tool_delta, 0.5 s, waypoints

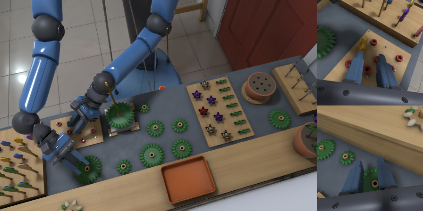R -276 780 152, 64 60 -48, -60 0 -80, 28. L -339 823 308, -61 60 -52, -65 -1 76, 28. Base. Camera 883, -2 90 44, 100 2 0

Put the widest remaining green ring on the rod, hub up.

R500500500 L471500522 B500500500
